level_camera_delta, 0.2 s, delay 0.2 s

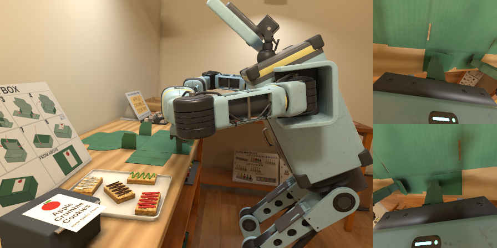R 9 303 1070, -4 95 -32, 14 32 94, 0. L -12 303 932, 5 95 32, 15 -33 93, 0. Base. Camera 326, 1 22 98, 100 -5 0

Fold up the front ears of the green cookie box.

R500471504505500500500 L499470496496500501501
